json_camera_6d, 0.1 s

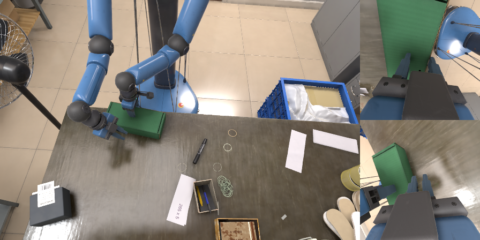R -248 63 936, 46 41 78, -35 90 -27, 16. L -217 -49 1031, -4 43 90, 20 -88 43, 49. Base. Camera 973, 5 -47 -88
{"right": {"position": [-0.248, 0.063, 0.936], "rotation": [0.812, 0.154, -0.563, -0.353, 0.897, -0.265], "gripper": 0.016}, "left": {"position": [-0.217, -0.049, 1.031], "rotation": [-0.979, -0.197, 0.049, 0.198, -0.880, 0.432], "gripper": 0.049}, "base": [0.000, 0.000, 0.000]}

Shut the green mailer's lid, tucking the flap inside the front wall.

{"right": {"position": [-0.248, 0.064, 0.937], "rotation": [0.812, 0.153, -0.563, -0.353, 0.898, -0.264], "gripper": 0.016}, "left": {"position": [-0.217, -0.047, 1.033], "rotation": [-0.979, -0.197, 0.049, 0.198, -0.882, 0.427], "gripper": 0.049}, "base": [0.000, 0.000, 0.000]}
